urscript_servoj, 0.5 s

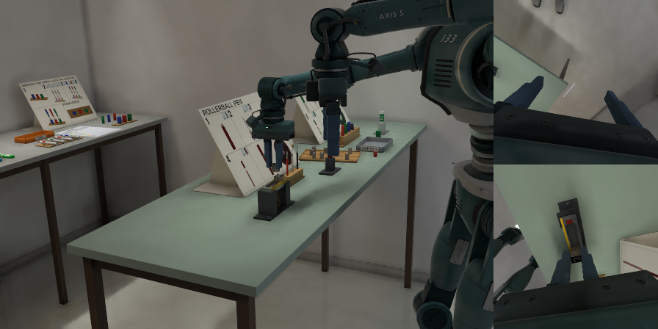R joints 76 14 -80 68 -105 90 -13, 544 -57 136, -1 0 -100, 91 -41 -1, 19. L joints -26 119 25 101 114 -82 21, 419 407 306, 0 0 -100, 0 100 0, 110. Torso joints 493. Base. Camera 487 1412 543, 9 -96 -27, -100 -8 -4
servoj([1.3254, 0.2421, -1.4043, 1.1796, -1.8246, 1.5790, -0.2344]) # right
rq_move(211) # right
servoj([-0.4522, 2.0684, 0.4298, 1.7560, 1.9965, -1.4243, 0.3706]) # left
rq_move(0) # left
set_torso([0.493])
set_base([0.000, 0.000, 0.0000])

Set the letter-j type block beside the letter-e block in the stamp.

servoj([1.3154, 0.2269, -1.4103, 1.1610, -1.8322, 1.5628, -0.2376]) # right
rq_move(255) # right
set_base([0.000, 0.000, -0.0001])
